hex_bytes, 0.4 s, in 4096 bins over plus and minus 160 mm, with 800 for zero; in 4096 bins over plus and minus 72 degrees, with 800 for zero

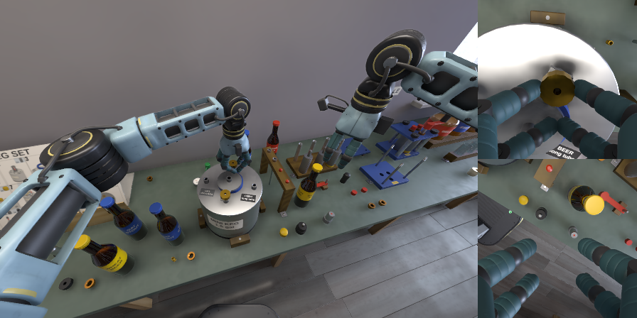R 253 299 311, 0 100 0, 65 0 76, 35, tips 18 -26 131, 19 26 131, -19 26 131, -19 -26 131. L -15 417 378, 0 100 -1, 94 0 33, 23, tips 19 20 130, 19 -20 131, -19 -7 126, -19 7 127. Base. Head 0 45. Camera 1369, 0 71 70, 100 0 0

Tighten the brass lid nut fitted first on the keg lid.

800800800800800800B0980080080080080080080080080080080080084D8A97FE7FE8082BFECB800800800800800800800800800800800800800800800800800
